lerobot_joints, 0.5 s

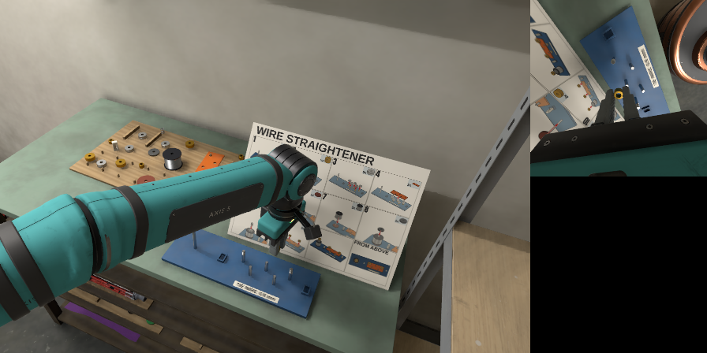R joints 46 -1 107 1 74 -99, 466 -415 101, 1 1 -100, -80 60 0, 15. Camera -41 -347 763, 74 -4 -67, 1 -100 7
{"j1.pos": 45.9, "j2.pos": -0.6, "j3.pos": 106.7, "j4.pos": 0.7, "j5.pos": 73.9, "j6.pos": -99.2, "grip.pos": 14}

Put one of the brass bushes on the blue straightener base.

{"j1.pos": 50.1, "j2.pos": 0.6, "j3.pos": 107.9, "j4.pos": 0.2, "j5.pos": 71.6, "j6.pos": -103.1, "grip.pos": 7}
